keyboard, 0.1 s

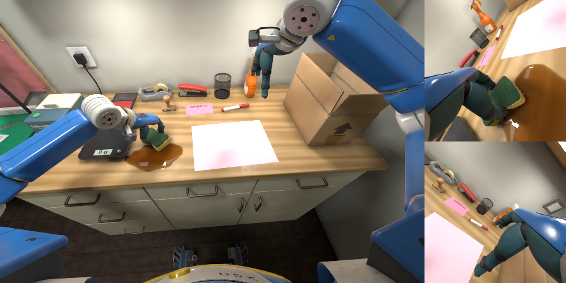R 136 247 429, 0 100 0, -5 0 100, 96, tips 15 -12 123, 21 106 124, 4 106 125. L -219 470 413, 0 100 0, -53 0 -85, 35, tips 16 -19 124, 21 -69 125, 4 -70 125. Base. Head -3 50. Camera 1349, 0 77 64, 100 0 0

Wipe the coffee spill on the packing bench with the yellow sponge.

L> a8 s13 x16 thumb 0 1 1 index 0 -1 0 middle 0 -1 0
